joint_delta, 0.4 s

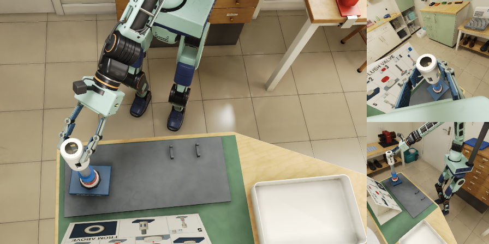R joints -43 24 -45 111 -28 -4 -132, 693 2 344, 81 -14 -57, -17 -98 0, 55. Torso joints 436. Camera 894 275 1216, -39 -5 -92, -34 93 10

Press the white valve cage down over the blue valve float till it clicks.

R489532482512513465509490
